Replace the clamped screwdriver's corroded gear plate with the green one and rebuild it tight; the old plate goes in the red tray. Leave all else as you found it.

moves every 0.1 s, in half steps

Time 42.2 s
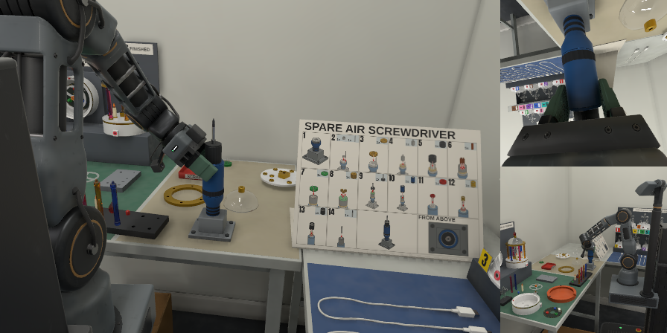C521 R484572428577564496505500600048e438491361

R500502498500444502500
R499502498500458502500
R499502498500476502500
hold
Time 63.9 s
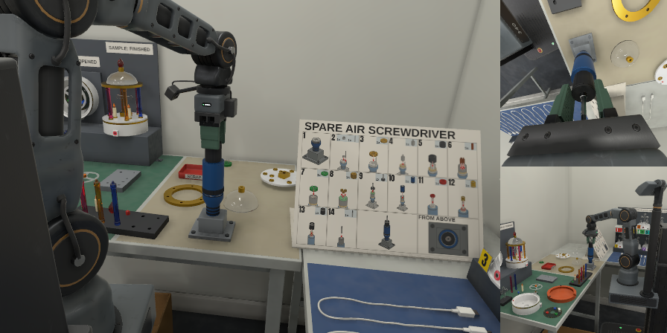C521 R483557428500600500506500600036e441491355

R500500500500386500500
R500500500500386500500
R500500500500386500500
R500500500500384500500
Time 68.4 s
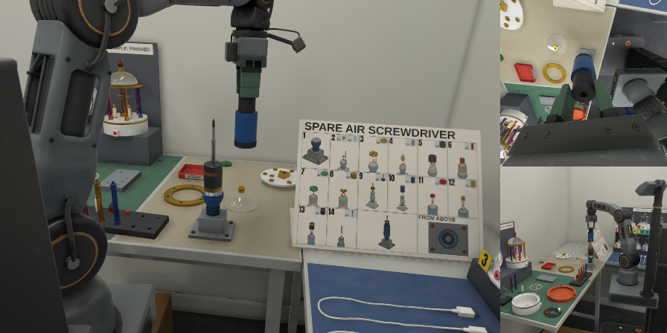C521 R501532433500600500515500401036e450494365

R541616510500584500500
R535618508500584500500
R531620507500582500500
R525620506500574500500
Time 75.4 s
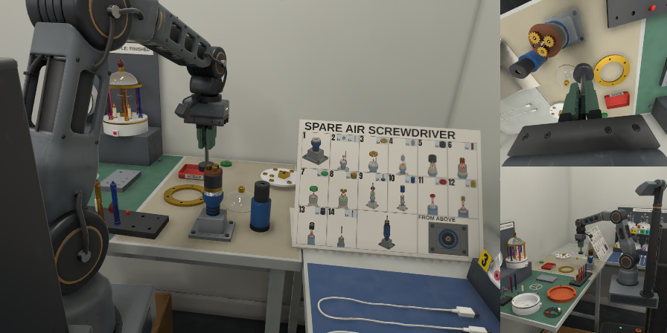C521 R476566448500600500404500527009e446495372

R497558514500590500500
R498558510500592500500
R498564508500592500500
R497568505500586500500
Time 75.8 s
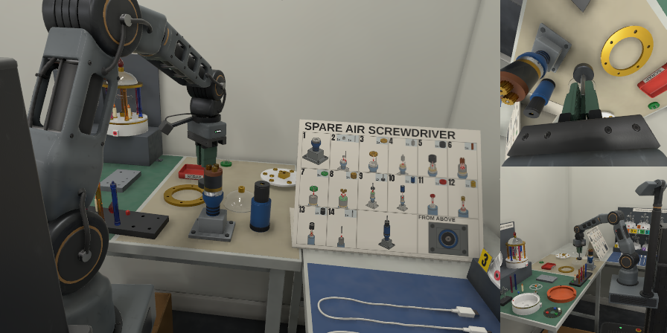C521 R476579451500600500441500580009e448497377

R499574506500568500500
R499576504500548498500
R500560502502526499500
R498540500
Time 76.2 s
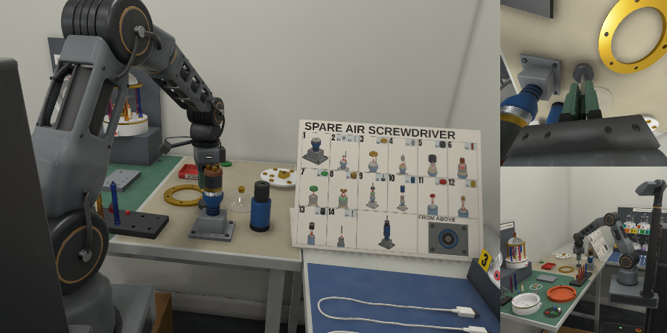C521 R475594451501600500474500597009e450500383

R500522498
R500514500
hold
hold
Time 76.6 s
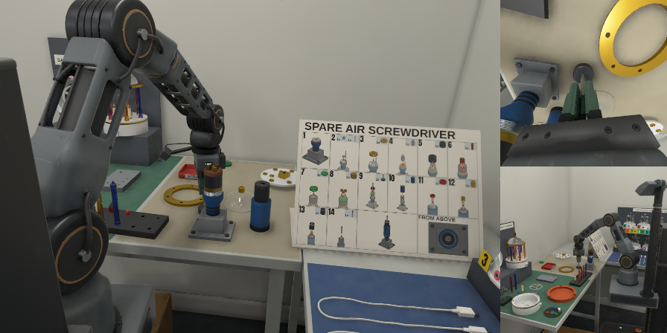C521 R475597451501600500474500597009e450501384

R500504500500500500513
hold
hold
hold
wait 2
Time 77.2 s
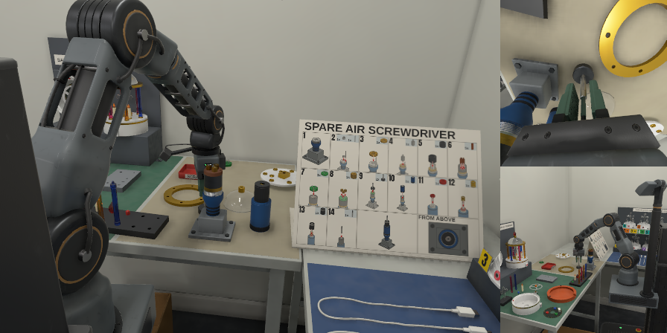C521 R475598451501600500474500597022e451501384

hold
hold
R500492500
R500478500
R500456500
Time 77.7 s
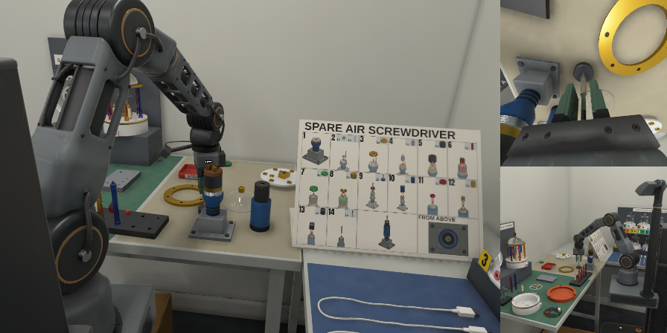C521 R475595451501600500474500597022e450501384

R500434500
R499424504
R500432510500502502500
R500452533497508505540
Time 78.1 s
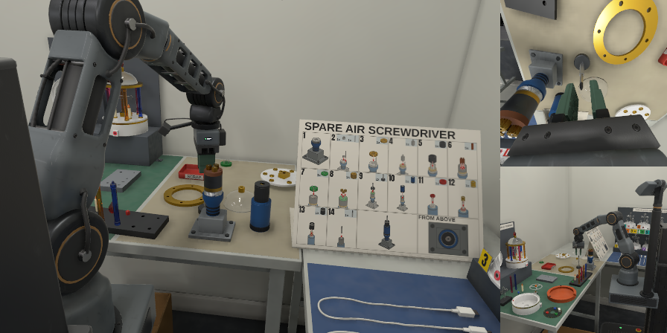C521 R475580453500600500475500597022e448498379

R505472567496518509500
R504492596497536520500
R501506609499558531500
R501514611503574540500
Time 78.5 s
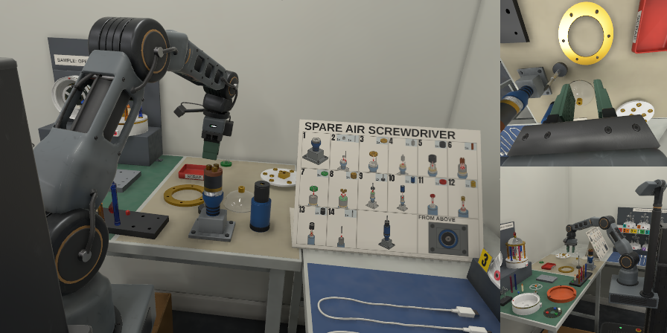C521 R476579473483599501507500600038e454507393

R501518611508580543500
R501518609517582543500
R503520610521584540500
R505522612528586537500
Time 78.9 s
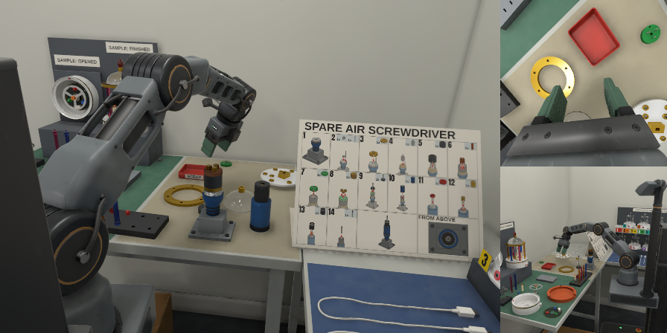C521 R476583495463588528561500579062e461521404

R509522611533584532500
R512520608537582525500
R514522600537578519500
R515526594538574515500
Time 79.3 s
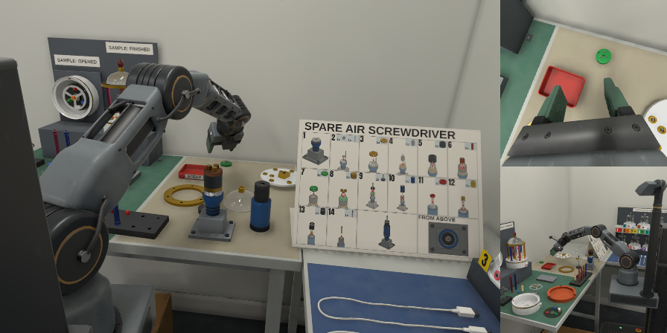C521 R478587517476571567594500534062e461526408

R517528592537570509500
R518534590532562503500
R516542590527550500500
R511546576518534500500
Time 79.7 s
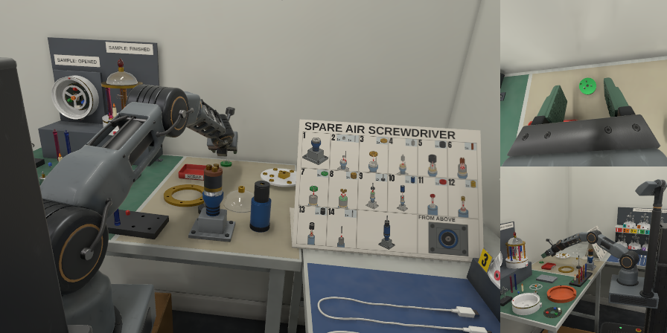C521 R481595536504554584600500495062e457537415

R507542551511518498500
R504528526
R502514509502504499500
R501506502
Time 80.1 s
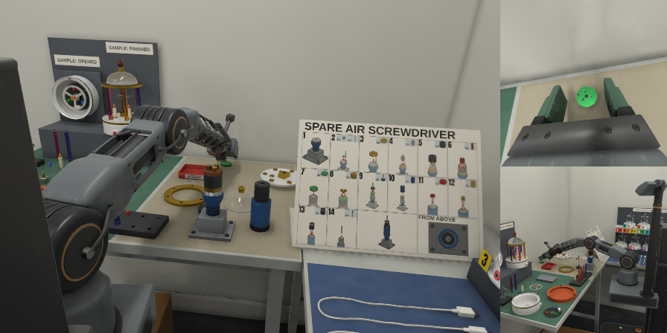C521 R481600540509552585599500490062e456547420

hold
hold
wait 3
R499508504
R501516506
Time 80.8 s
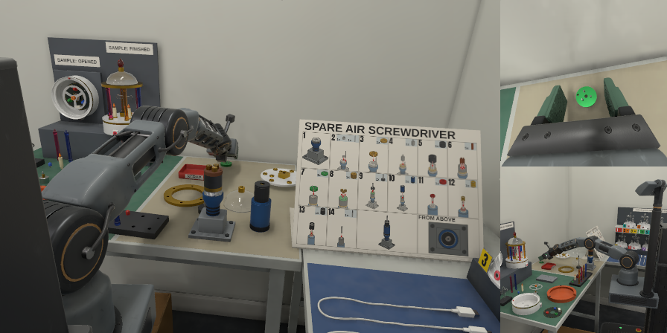C521 R481600541509552585599500489062e456548420

R500526510
R502528511
R500524510
R501516506
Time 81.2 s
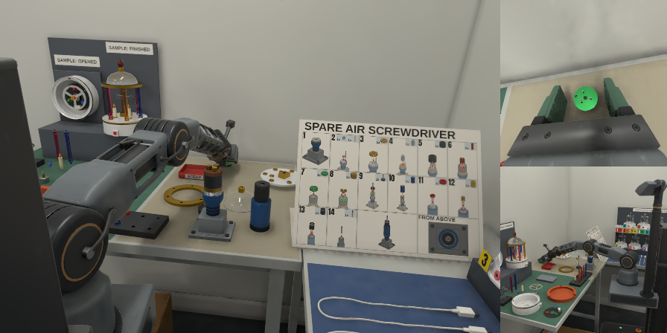C521 R482606543509552585599500489062e457555422

R499510504
R501508504
hold
hold
